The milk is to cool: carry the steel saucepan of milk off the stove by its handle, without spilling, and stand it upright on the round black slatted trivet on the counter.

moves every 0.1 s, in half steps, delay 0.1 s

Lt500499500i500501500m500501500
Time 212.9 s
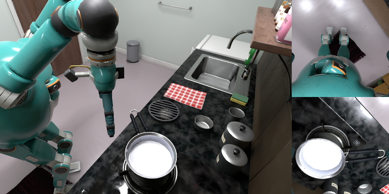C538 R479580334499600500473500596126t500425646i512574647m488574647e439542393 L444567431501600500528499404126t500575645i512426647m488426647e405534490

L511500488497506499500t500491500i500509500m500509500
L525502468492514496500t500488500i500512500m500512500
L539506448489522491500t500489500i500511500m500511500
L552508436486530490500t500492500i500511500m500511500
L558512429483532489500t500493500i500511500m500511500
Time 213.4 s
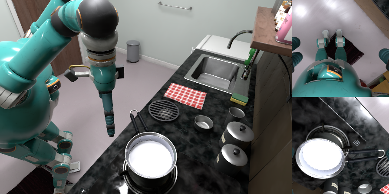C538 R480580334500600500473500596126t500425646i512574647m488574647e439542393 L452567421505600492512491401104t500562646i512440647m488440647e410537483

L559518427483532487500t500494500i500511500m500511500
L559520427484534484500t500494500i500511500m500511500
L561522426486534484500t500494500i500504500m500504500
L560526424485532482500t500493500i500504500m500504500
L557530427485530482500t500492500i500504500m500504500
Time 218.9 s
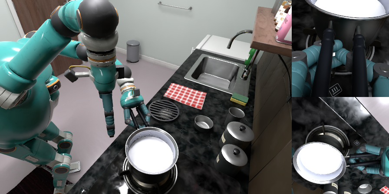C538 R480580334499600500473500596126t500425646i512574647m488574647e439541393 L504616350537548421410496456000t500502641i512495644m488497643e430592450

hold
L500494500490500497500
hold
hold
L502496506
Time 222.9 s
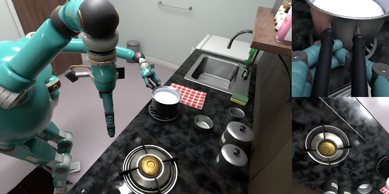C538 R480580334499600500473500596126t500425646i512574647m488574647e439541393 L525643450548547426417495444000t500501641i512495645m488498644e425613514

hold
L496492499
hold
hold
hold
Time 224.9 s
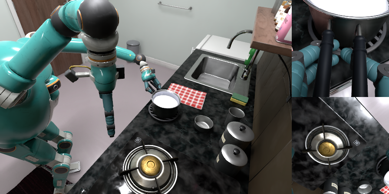C538 R480580334499600500473500596126t500425646i512574647m488574647e439541393 L525650450545558433417500444016t500517644i512484646m488484646e427611510

Lt500508501
L500502500t500501500i500498500
Lt500498500
L500502500
hold
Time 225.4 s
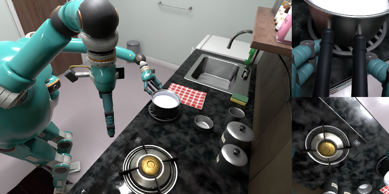C538 R480580334499600500473500596126t500425646i512574647m488574647e439541393 L525651450545559433417500444030t500525645i512477646m488477647e428611510

hold
hold
Lt500504500i500496500m500495500
Lt500513500i500487500m500487500
Lt500519500i500481500m500481500
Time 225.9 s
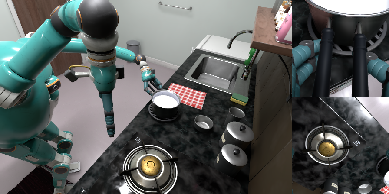C538 R480580334499600500473500596126t500425646i512574647m488574647e439541393 L525651450545559433417500444039t500529645i512473647m488473647e427611510

hold
hold
hold
hold
hold
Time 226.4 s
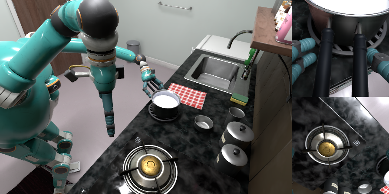C538 R480580334499600500473500596126t500425646i512574647m488574647e439541393 L525651450545559433417500444069t500544645i512458646m488458647e428611510

L501496502t500504500i500496500m500496500
L499482504501500502500t500512500i500487500m500488500
L496462508503500503500t500515500i500485500m500485500
L490440514506500504500
L486426522508500504500
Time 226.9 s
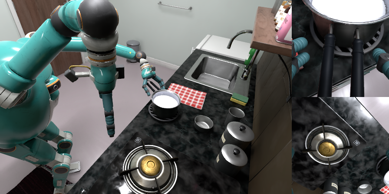C538 R480580334499600500473500596126t500425646i512574647m488574647e439541393 L524644452544561434417500444096t500557646i512444647m488444647e427606512

L483424529508500506500
L480432533508500506500
L483446529506500504500
L486464522503500503500
L493484509
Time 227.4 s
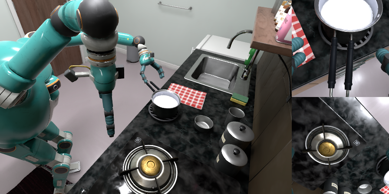C538 R479580334499600500473500596126t500425646i512574647m488574647e439541393 L520628459542566438417500444100t500559645i512442647m488442647e425595518

L499494503
hold
hold
hold
hold
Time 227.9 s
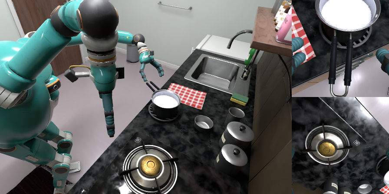C538 R480580334499600500473500596126t500425646i512574647m488574647e439541393 L519627459542567438417500444100t500559645i512442647m488442647e424594518

hold
hold
hold
hold
hold
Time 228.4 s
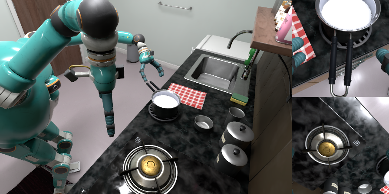C538 R480580334499600500473500596126t500425646i512574647m488574647e439541393 L520627459542567438417500444100t500559645i512442647m488442647e424594518

hold
hold
hold
hold
hold
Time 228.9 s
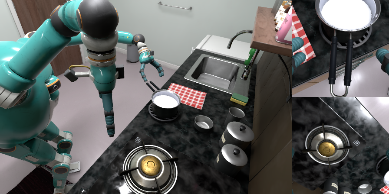C538 R480580334499600500473500596126t500425646i512574647m488574647e439541393 L520627459542567438417500444100t500559645i512442647m488442647e424594518

done
